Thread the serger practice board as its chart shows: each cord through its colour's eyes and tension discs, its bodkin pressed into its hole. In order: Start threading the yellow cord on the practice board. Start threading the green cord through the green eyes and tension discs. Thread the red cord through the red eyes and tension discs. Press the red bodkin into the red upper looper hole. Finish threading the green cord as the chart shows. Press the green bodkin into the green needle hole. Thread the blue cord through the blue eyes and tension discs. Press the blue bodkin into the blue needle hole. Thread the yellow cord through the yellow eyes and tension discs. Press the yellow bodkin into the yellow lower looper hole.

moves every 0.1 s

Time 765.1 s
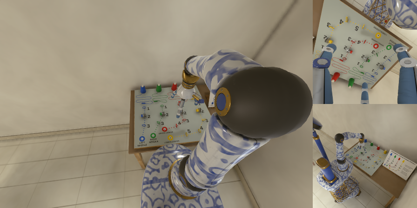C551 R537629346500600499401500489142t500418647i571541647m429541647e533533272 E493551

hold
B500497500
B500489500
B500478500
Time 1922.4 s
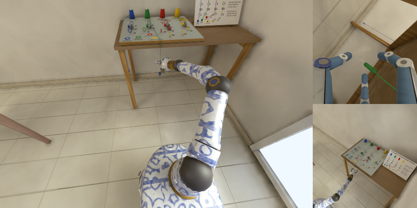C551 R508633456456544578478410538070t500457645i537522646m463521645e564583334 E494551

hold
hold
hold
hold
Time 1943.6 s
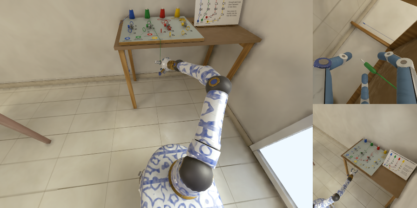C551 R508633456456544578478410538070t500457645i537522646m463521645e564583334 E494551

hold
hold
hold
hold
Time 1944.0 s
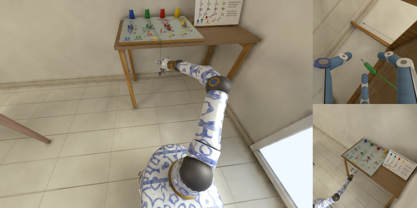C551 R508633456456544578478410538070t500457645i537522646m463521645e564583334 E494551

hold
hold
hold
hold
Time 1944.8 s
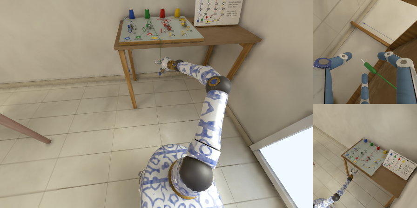C551 R508633456456544578478410538070t500457645i537522646m463521645e564583334 E494551

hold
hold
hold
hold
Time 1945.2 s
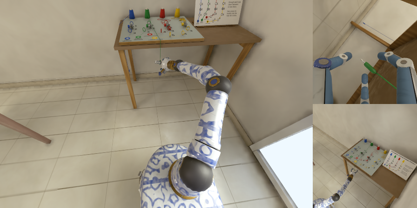C551 R508633456456544578478410538070t500457645i537522646m463521645e564583334 E494551

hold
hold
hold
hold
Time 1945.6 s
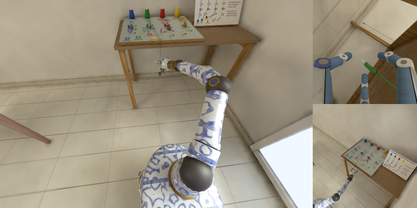C551 R508633456456544578478410538070t500457645i537522646m463521645e564583334 E494551

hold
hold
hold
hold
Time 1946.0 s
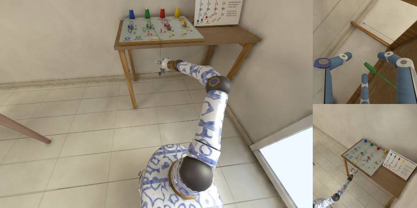C551 R508633456456544578478410538070t500457645i537522646m463521645e564583334 E494551

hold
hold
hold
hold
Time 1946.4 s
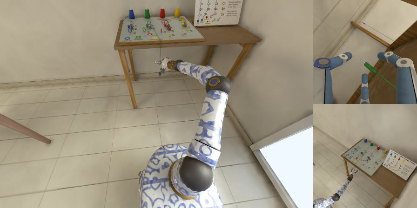C551 R508633456456544578478410538070t500457645i537522646m463521645e564583334 E494551

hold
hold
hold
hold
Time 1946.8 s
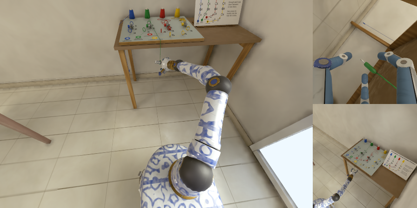C551 R508633456456544578478410538070t500457645i537522646m463521645e564583334 E494551

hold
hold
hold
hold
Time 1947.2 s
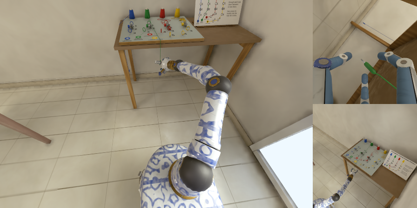C551 R508633456456544578478410538070t500457645i537522646m463521645e564583334 E494551

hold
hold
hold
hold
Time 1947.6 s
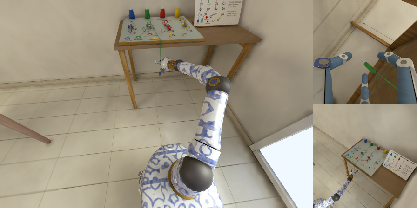C551 R508633456456544578478410538070t500457645i537522646m463521645e564583334 E494551

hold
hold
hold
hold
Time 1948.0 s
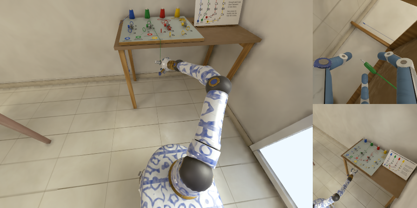C551 R508633456456544578478410538070t500457645i537522646m463521645e564583334 E494551

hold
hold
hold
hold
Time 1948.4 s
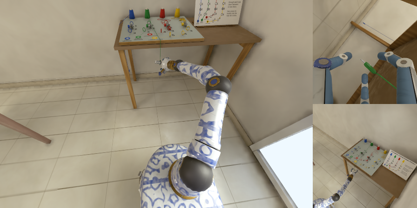C551 R508633456456544578478410538070t500457645i537522646m463521645e564583334 E494551

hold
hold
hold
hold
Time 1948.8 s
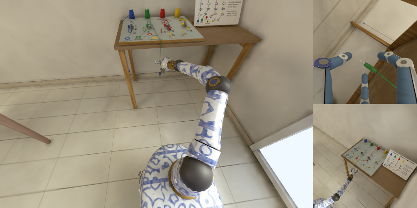C551 R508633456456544578478410538070t500457645i537522646m463521645e564583334 E494551

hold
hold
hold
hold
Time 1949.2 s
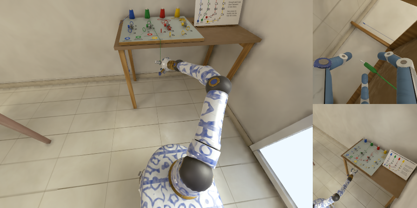C551 R508633456456544578478410538070t500457645i537522646m463521645e564583334 E494551

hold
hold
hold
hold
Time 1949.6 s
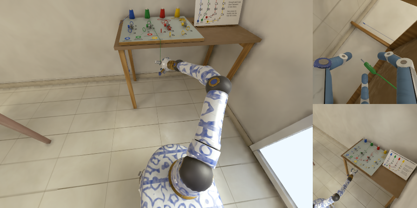C551 R508633456456544578478410538070t500457645i537522646m463521645e564583334 E494551

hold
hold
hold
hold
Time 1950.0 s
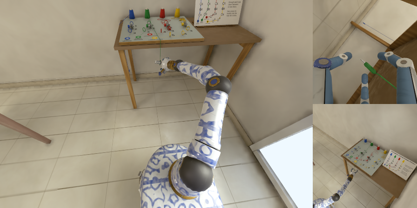C551 R508633456456544578478410538070t500457645i537522646m463521645e564583334 E494551

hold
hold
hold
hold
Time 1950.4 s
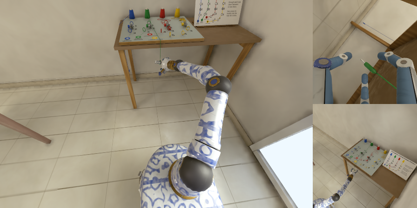C551 R508633456456544578478410538070t500457645i537522646m463521645e564583334 E494551

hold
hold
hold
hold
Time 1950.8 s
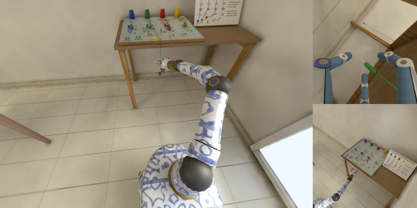C551 R508633456456544578478410538070t500457645i537522646m463521645e564583334 E494551

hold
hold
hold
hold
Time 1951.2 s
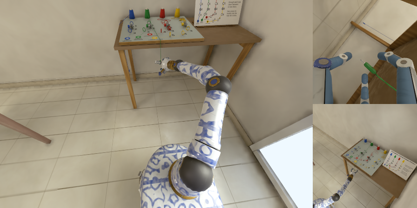C551 R508633456456544578478410538070t500457645i537522646m463521645e564583334 E494551

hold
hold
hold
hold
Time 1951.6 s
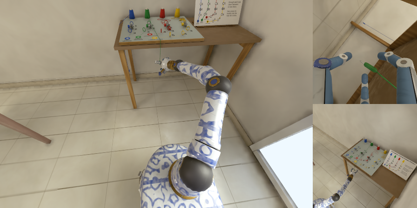C551 R508633456456544578478410538070t500457645i537522646m463521645e564583334 E494551

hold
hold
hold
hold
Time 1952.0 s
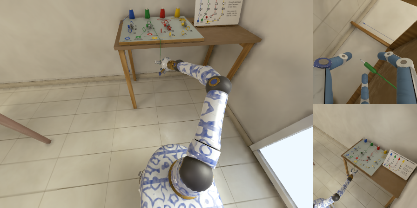C551 R508633456456544578478410538070t500457645i537522646m463521645e564583334 E494551

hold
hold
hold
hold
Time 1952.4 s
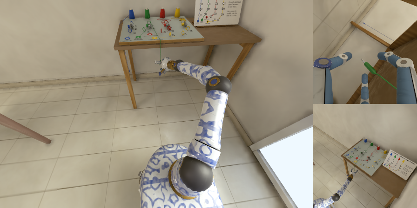C551 R508633456456544578478410538070t500457645i537522646m463521645e564583334 E494551

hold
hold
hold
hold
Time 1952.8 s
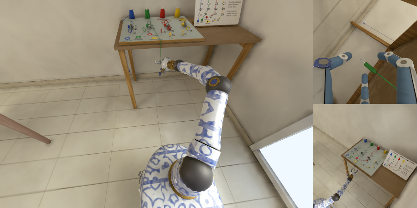C551 R508633456456544578478410538070t500457645i537522646m463521645e564583334 E494551

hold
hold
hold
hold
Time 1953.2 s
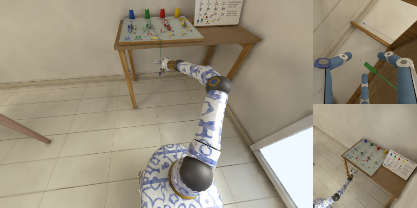C551 R508633456456544578478410538070t500457645i537522646m463521645e564583334 E494551

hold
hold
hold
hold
